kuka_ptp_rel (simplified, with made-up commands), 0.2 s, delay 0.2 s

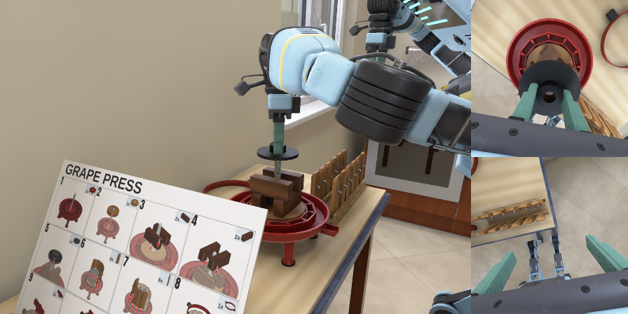R joints 159 32 -89 99 -53 105 -107, 412 -130 1175, 0 0 -100, 0 -100 0, 110. L joints 149 58 -102 99 107 -100 71, 497 341 1047, 0 0 -100, 50 -86 0, 38. Torso joints 368. Base. Camera 149 1008 1264, 55 -78 -31, -82 -57 -1

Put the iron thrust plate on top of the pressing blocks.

R: PTP_REL {A1 0.00, A2 0.05, A3 0.01, A4 0.03, A5 0.00, A6 0.00, A7 -0.01}
L: PTP_REL {A1 -2.32, A2 0.73, A3 -0.43, A4 1.51, A5 -1.72, A6 2.30, A7 0.47}
L: GRIP(27.7)
